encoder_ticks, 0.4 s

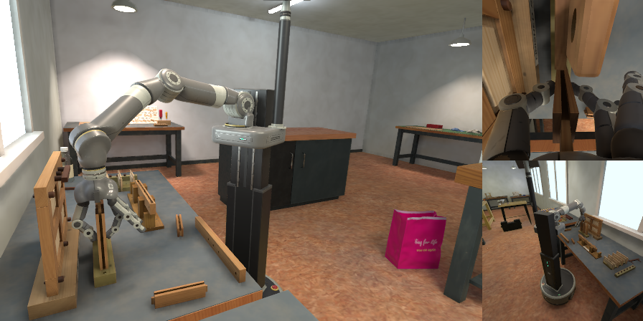R joints 19 76 36 54 -59 73 -155, 774 -39 149, -3 2 -100, -84 54 4, 17, tips 0 -22 175, 30 111 168, 0 18 177, -30 111 168. Torso joints 973. Base. Camera 1246 694 567, -85 -48 -22, -50 87 5
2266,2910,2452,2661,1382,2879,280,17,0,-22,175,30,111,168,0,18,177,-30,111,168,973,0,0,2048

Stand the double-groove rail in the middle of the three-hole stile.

2274,2860,2456,2690,1390,2904,274,2,0,-3,167,30,102,174,0,-12,163,-30,109,170,973,0,0,2048
